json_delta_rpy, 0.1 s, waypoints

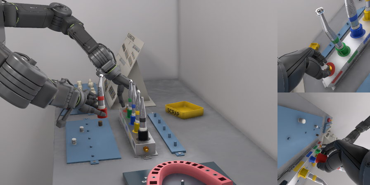R 421 -73 108, 84 18 -51, -21 98 1, 26, tips 13 22 104, 20 61 106, 5 60 105, -9 36 47, -18 35 43. L 539 164 60, 0 1 -100, -98 22 0, 23, tips 12 -21 105, 18 -57 105, 3 -57 105, -11 -58 102, -24 -59 92. Base. Camera 329 -1433 514, 15 96 -25, 99 -16 -3

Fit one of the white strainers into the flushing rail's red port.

{"right": {"position": {"x": -0.1, "y": -0.3, "z": 0.1}, "grip": 0.14, "thumb": {"thumb_x": 1.1, "thumb_y": 19.9, "thumb_z": -6.2}, "index": {"index_x": -0.9, "index_y": -8.5, "index_z": -2.5}, "middle": {"middle_x": -1.0, "middle_y": -9.9, "middle_z": -2.9}, "ring": {"ring_x": 0.8, "ring_y": -0.7, "ring_z": 0.5}, "little": {"little_x": 0.4, "little_y": 0.0, "little_z": -0.1}}, "left": {"position": {"x": 0.1, "y": 0.1, "z": -0.7}, "rotation": {"roll": 0.1, "pitch": 0.0, "yaw": 0.5}, "thumb": {"thumb_x": 0.0, "thumb_y": 0.0, "thumb_z": -1.0}, "index": {"index_x": 0.0, "index_y": -0.1, "index_z": 0.0}, "middle": {"middle_x": 0.0, "middle_y": -0.1, "middle_z": 0.0}, "ring": {"ring_x": 0.0, "ring_y": 0.2, "ring_z": 0.0}, "little": {"little_x": 0.0, "little_y": -0.3, "little_z": 0.0}}, "base": {"forward": 0.6, "left": 0.5, "turn_left": 0.0}}
